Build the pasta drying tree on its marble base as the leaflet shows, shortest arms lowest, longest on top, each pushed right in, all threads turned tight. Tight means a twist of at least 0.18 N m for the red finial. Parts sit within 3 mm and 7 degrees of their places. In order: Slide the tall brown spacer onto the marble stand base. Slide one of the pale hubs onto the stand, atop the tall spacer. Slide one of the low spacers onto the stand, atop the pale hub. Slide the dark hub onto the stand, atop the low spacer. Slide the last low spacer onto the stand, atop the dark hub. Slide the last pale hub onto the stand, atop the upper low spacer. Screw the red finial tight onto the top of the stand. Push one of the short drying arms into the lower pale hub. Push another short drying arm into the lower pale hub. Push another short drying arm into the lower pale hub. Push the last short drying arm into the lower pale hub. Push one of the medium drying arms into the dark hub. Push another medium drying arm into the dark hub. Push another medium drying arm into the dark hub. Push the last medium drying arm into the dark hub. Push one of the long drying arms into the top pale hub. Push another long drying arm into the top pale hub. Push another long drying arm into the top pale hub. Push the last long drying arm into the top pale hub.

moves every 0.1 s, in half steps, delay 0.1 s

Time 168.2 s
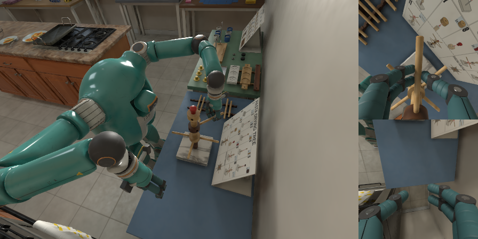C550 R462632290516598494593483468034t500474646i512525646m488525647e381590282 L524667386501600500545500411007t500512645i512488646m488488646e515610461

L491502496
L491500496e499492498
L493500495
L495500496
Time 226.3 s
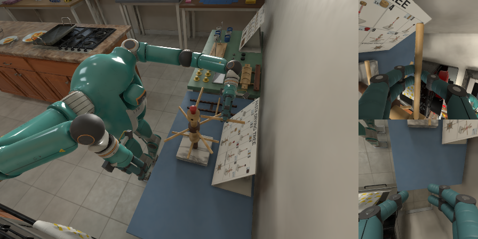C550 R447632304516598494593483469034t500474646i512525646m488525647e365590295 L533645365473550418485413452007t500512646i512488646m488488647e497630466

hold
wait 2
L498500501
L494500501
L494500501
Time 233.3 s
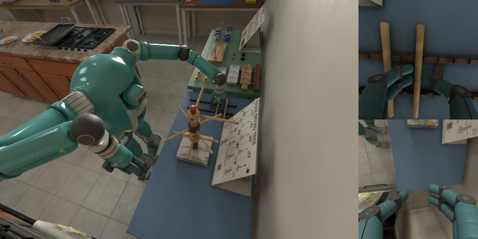C550 R447632304516598494594483469034t500474646i512525646m488525647e365590295 L544719451500600500405500530017t500518646i512483647m488483646e493642503

L500502500
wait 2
Lt500495500i500505500m500504501
Lt500494500i500506500
Lt500494500i500506500m500505500
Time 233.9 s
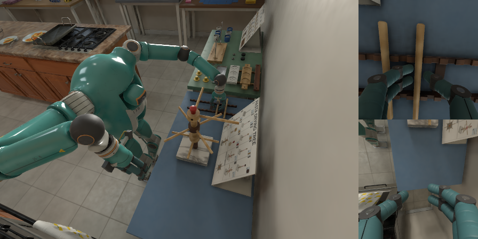C550 R447632304516598494593483469034t500474646i512525646m488525647e365590295 L544720450500600500405500530016t500517646i512484647m488484647e493643503

Lt500494499i500506499m500506499
Lt500498499i500502499m500502499
Lt500494497i500505498m500504498
Lt500490495i500508496m500507497
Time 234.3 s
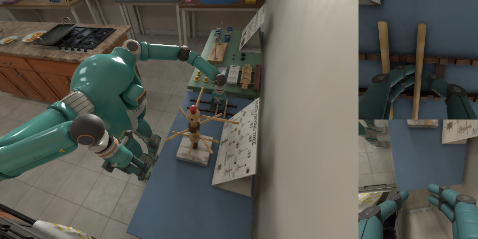C550 R447632304516598494593483469034t500474646i512525646m488525647e365590295 L544720450500600500405500530008t500513646i512488647m488487647e493643503

Lt500487494i500510496m500509496
Lt500488495m500509497
hold
hold
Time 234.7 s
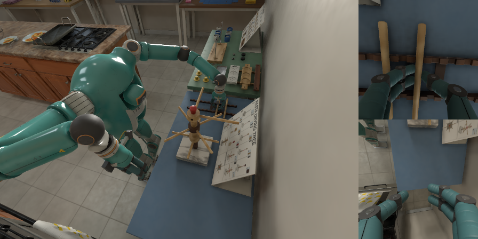C550 R447632304516598494593483469034t500474646i512525646m488525647e365590295 L544720450500600500405500530007t500512645i512489647m488488646e493643503

L499478498
L498450492
L492418477496498497500
L486402465493496499500
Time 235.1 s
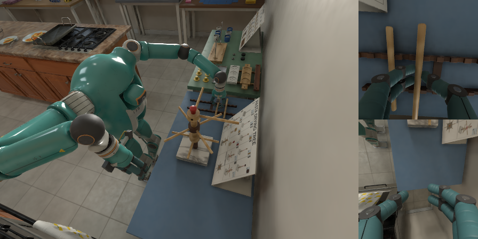C550 R447632304516598494593483469034t500474646i512525646m488525647e365590295 L544712449500600499405501530007t500512645i512489647m488488647e493640504

L483388455490496498500
L480386449490496498500
L481386447492498498500
L482386444490498498500
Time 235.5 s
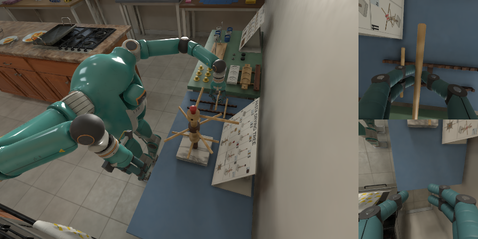C550 R447632304516598494593483469034t500474646i512525646m488525647e365590295 L540688439503600492404505527007t500512645i512489647m488488647e494630506

L481390442490500498500
L481390438490502498500
L481392433491502496500
L483396430491504496500
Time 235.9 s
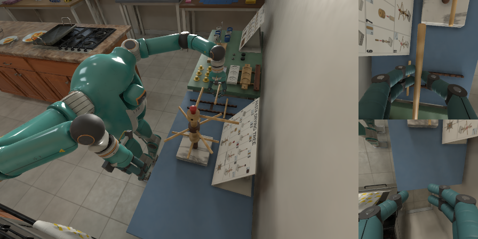C550 R447632304516599494594483469034t500474646i512525646m488525647e365590295 L536664426505599485404509527007t500512645i512489647m488488647e497620501

L482400423491508496500
L484404418490510494500
L484412409493514490500
L484422402493520488500
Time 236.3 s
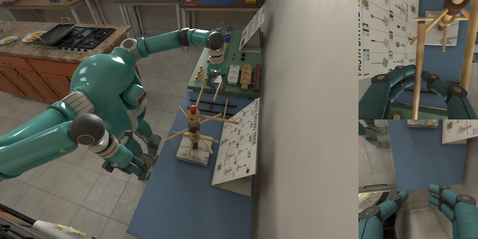C550 R447632304516599494594483469034t500474646i512525646m488525647e365590295 L532643409508597478406515532007t500512645i512489647m488488647e498611489

L484434393495524487500
L481446388497524486500
L476462382499524485500
L468476379501522484500
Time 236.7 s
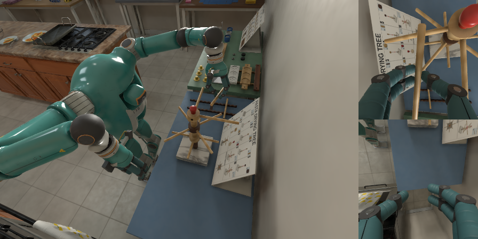C550 R447632304516599494594483469034t500474646i512525646m488525647e365590295 L528629385513596474415524547007t500512645i512489647m488488647e497602469

L455492381504516486500
L442502386508508489500
L429516395507498492500
L415524404507488496500
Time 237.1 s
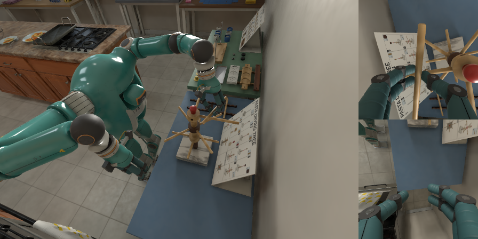C550 R447632304516599494594483469034t500474646i512525646m488525647e365590295 L517628360519595477423529556007t500512645i512489647m488488647e488596445

L406532416506478499500
L403536427507472501500
L401542437507468501500
L409546448505466502500
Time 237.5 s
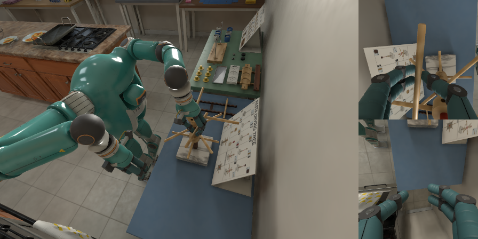C550 R447632304516599494594483469034t500474646i512525646m488525647e365590295 L497635343523596486414527544007t500512645i512489647m488488647e474596426

L443544474503476501500
L478538496503488501500
L498524505
hold
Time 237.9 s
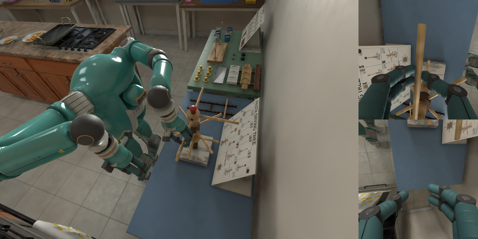C550 R447632304516599494594483469034t500474646i512525646m488525647e365590295 L487644339525597492409526531007t500512645i512489647m488488647e465600417

hold
L500500500500500500500
L501500502500498500500
L506502508500494500500
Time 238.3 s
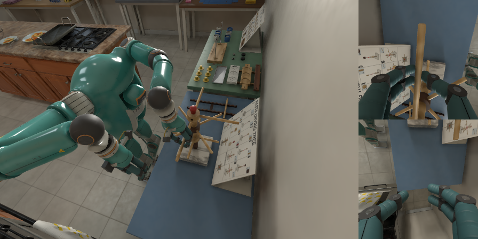C550 R447632304516598494593483469034t500474646i512525646m488525647e365590295 L487644339525597492408526531007t500512645i512489647m488488647e465600417

L509502513500492500500
L507502514500494500500
L507500512
L504500507500498500500
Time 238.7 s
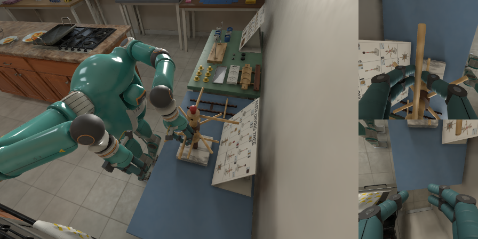C550 R447632304516598494593483469034t500474646i512525646m488525647e365590295 L489645341525597493407526527007t500512645i512489647m488488647e468600419

hold
hold
L500500500
L502500504
L501500506
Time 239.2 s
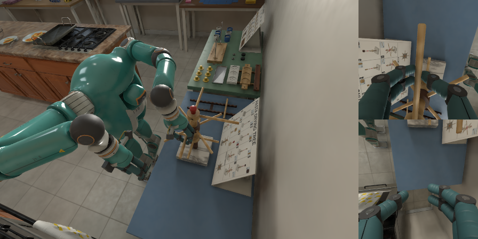C550 R447632304516598494593483469034t500474646i512525646m488525647e365590295 L489645342525597493407526526007t500512645i512489647m488488647e469600420

L501500506
L503500505
L502500504
L500500504
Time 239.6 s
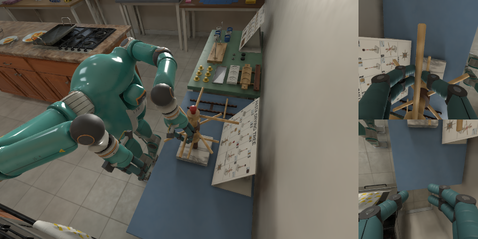C550 R447632304516598494593483469034t500474646i512525646m488525647e365590295 L489645343525597493407526526007t500512645i512489647m488488647e471600422

L501500506
L502500508500502500500
L501502511
L501502511502502499500
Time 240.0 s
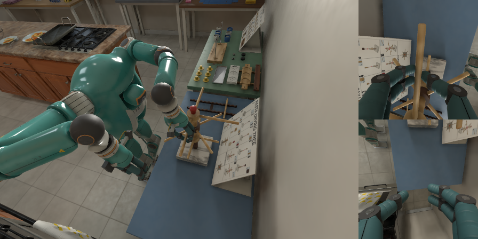C550 R447632304516598494593483469034t500474646i512525646m488525647e365590295 L490645344525597493407526527007t500512645i512489647m488488647e472600423

L501502511
L501500511503502501500
L503500510
L503500510e509508509
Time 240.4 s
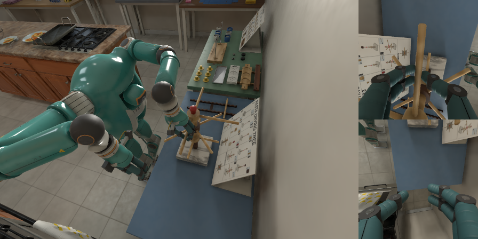C550 R447632304516598494593483469034t500474646i512525646m488525647e365590295 L490645347525597494408526528007t500512645i512489647m488488647e474600425

L500500500
hold
hold
hold
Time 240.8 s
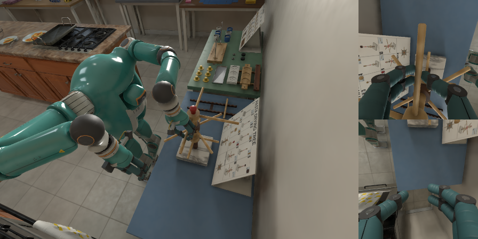C550 R447632304516598494593483469034t500474646i512525646m488525647e365590295 L490645347525597494408525528007t500512645i512489647m488488647e474601425

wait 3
L501500502
L501500506
L502500508
L500500500
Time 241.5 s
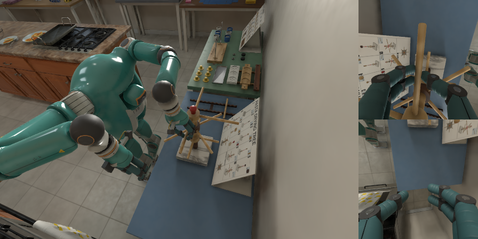C550 R447632303516598495593483469034t500474646i512525646m488525647e365590295 L490645347525597494408526529007t500512645i512489647m488488647e475601425

L502500499
hold
hold
hold
hold
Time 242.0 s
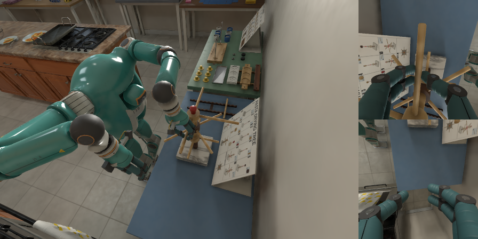C550 R447632304516598494593483469034t500474646i512525646m488525647e365590295 L490645347525597494408525528007t500512645i512489647m488488647e474601425

Lt500492497i500507497m500507497
L500498500t500497499i500502499m500502499
L500496500t500501500i500499500m500499500
L498496501t500502500i500498500m500498500
L496490502t500503500i500497500m500497500
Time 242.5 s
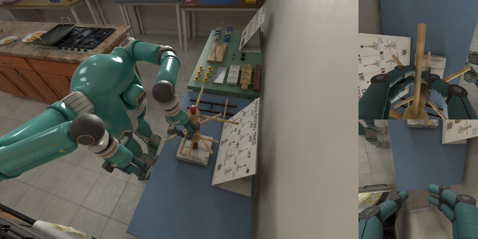C550 R447632304516598494593483469034t500474646i512525646m488525647e365590295 L490645347525597494408525528010t500514646i512487647m488487647e474601425

L496480502t500504500i500496500m500496500
L503468505496496502500
L515460512494490506500m500498500
L551462527488476515500
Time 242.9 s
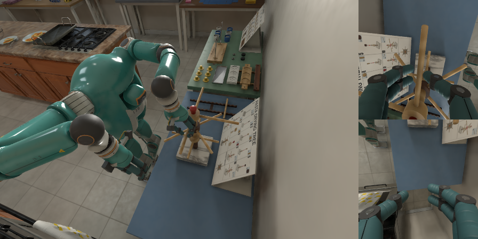C550 R447632304516598494593483469034t500474646i512525646m488525647e365590295 L490640348524597493407525526017t500518646i512484647m488483647e474599426

L589468544481462524500
L609476556477452530500
L613480564478448532500
L607486570480446531500
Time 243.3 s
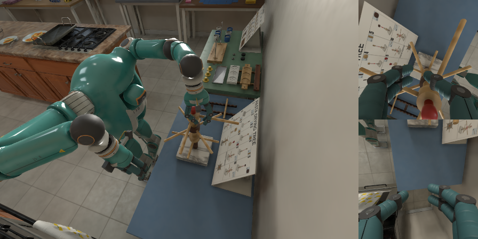C550 R447632304516599494594483469034t500474646i512525646m488525647e365590295 L508633358509598484400508495018t500518646i512483647m488483647e481598434

L598492577482444530500
L588500589486440530500
L577508602488438529500
L554518610492440523500
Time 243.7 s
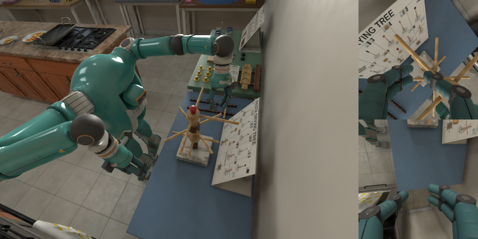C550 R447632304516598495593483469034t500474646i512525646m488525647e365590295 L529632375496596473413484453018t500518646i512483647m488483647e490600448

L538526618494440519500
L522534619497440515500
L514542620500440513500e515548630
L506552614503440514500
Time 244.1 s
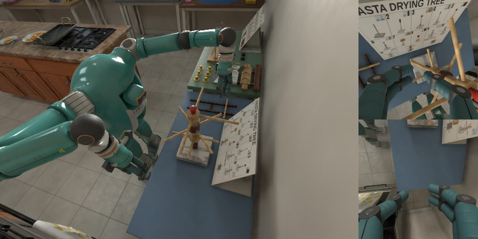C550 R447632304516598495593483469034t500474646i512525646m488525647e365590295 L536638400498594467445471422018t500518646i512483647m488483647e498608475

L505560608503438514500
L507566603503438514500
L512574595506436515500
L518580585508434516500
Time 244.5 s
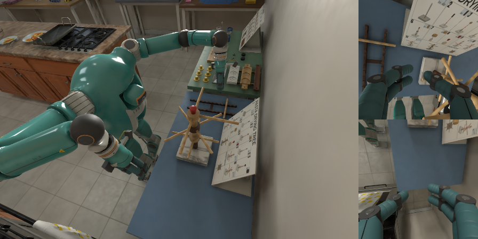C550 R447632304516598495593483469034t500474646i512525646m488525647e365590295 L538651423504595469489470405018t500518646i512483647m488483647e497617500

L525582573509436518500
L531584563509436518500
L535586558511434517500
L539586552512434514500
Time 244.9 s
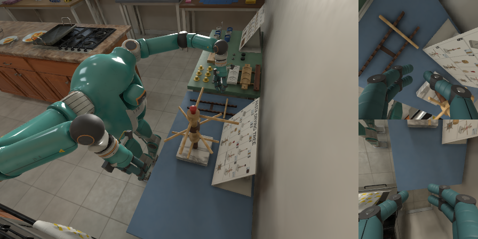C550 R447632304516598494593483469034t500474646i512525646m488525647e365590295 L544670439505597478539478411018t500518646i512483647m488483647e494623510

L542590546514436513500
L544592540515436512500
L546594535515436510500
L546594532515438508500
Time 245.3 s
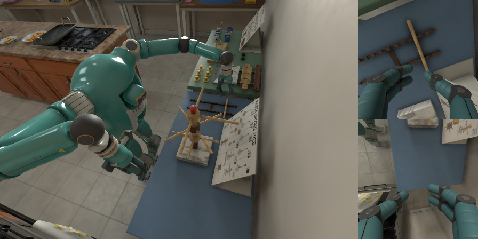C550 R447632304516598494593483469034t500474646i512525646m488525647e365590295 L553689449502599490578492438018t500518646i512483647m488483647e494630506

L544590527514444506500
L529572516511462503500
L514550509504482500500
L504526503
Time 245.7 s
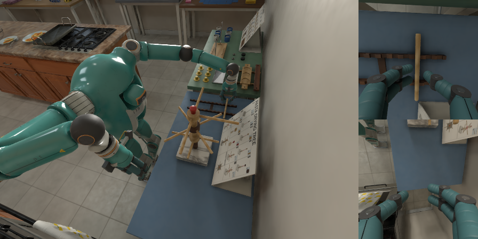C550 R447632304516599494594483469034t500474646i512525646m488525647e365590295 L561707454500600500595500469018t500518646i512483647m488483647e496637493

hold
hold
hold
L496516493
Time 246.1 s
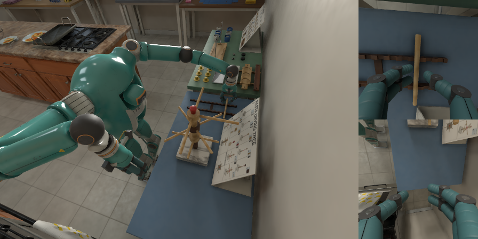C550 R447632304516598494593483469034t500474646i512525646m488525647e365590295 L561709455501600500595499470018t500518646i512483647m488483647e496639492

L493534486501500502500
L491542487
L495538491
L498530496
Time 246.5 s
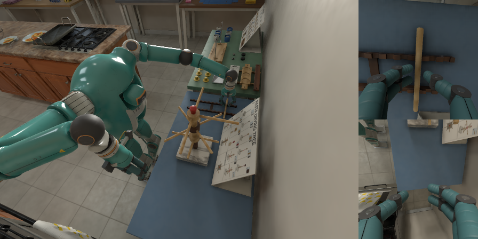C550 R447632304516599494594483469034t500474646i512525646m488525647e365590295 L559716452500600500595500470018t500518646i512483647m488483647e495641489

L499520498
L500510500
hold
hold
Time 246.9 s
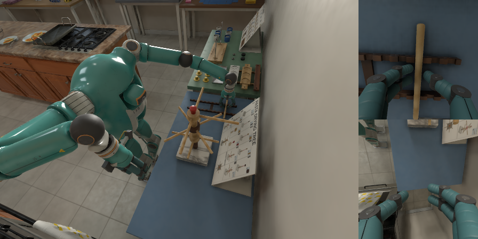C550 R447632304516598494593483469034t500474646i512525646m488525647e365590295 L559719452500600500595500470018t500518646i512483647m488483647e495644487

Lt500495500i500505500m500505500
L500500500t500494500i500506500m500506500
Lt500494500i500506500m500506500
Lt500494500i500506500m500506500
Lt500497499i500503499m500502499
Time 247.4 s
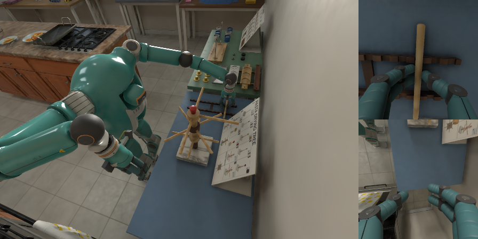C550 R447632304516598494593483469034t500474646i512525646m488525647e365590295 L559719452500600500595500470009t500513646i512487647m488487647e495644487

Lt500493496i500506497m500505497
Lt500489494i500508496m500508496
Lt500488494i500509496m500509496
hold
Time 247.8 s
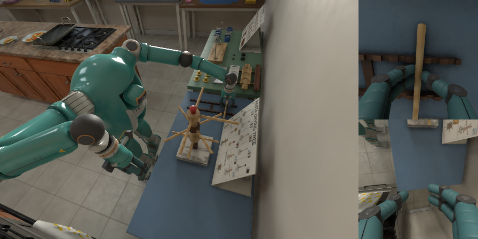C550 R447632304516599494594483469034t500474646i512525646m488525647e365590295 L559719452500600500595500470007t500512645i512489647m488488647e495644487

hold
L497478499
L495454498496498502500
L480424497489492506500
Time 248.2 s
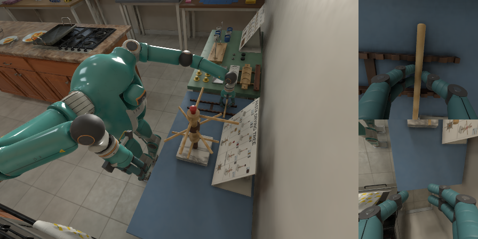C550 R447632304516599494594483469034t500474646i512525646m488525647e365590295 L559716452500600500595500470007t500512645i512489647m488488646e495643488

L461408496481484510500
L448396496473478514500
L440394493472476519500
L437396488471476522500
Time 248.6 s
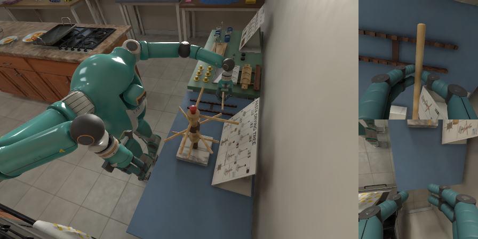C550 R447632304516598495593483469034t500474646i512525646m488525647e365590295 L550697450493599484598504482006t500512645i512489647m488488646e494636503

L435396485470474525500
L433398485471474527500
L434398483472474528500
L431400477471474531500
